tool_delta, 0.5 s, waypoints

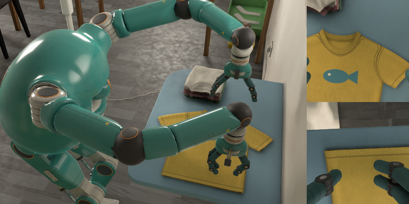R 223 899 700, -1 100 0, -96 -1 26, 43, tips 0 -31 145, 12 29 146, -12 29 146. L 283 836 984, 1 100 0, 96 -1 -26, 126, tips 0 75 145, 12 -74 147, -12 -74 147. Base. Camera 976, 0 66 75, 100 0 0

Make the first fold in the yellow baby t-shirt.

R500500500500500500501t500499500i500500500m500500500 L499502510500500500471t500483500i500520500m500520500 B500500500
